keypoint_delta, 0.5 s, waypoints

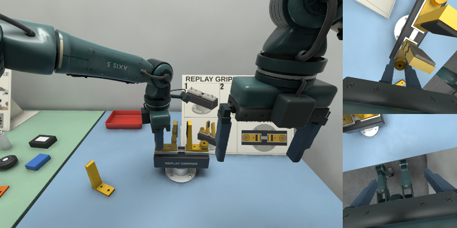R 140 185 203, 0 100 0, 100 0 -1, 110. L -38 314 393, -2 100 1, 22 1 -98, 24. Base. Head 1 29. Camera 1219, 0 49 87, 100 0 0

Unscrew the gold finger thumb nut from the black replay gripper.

R500500500 L500500500503500506497500493 B500500500
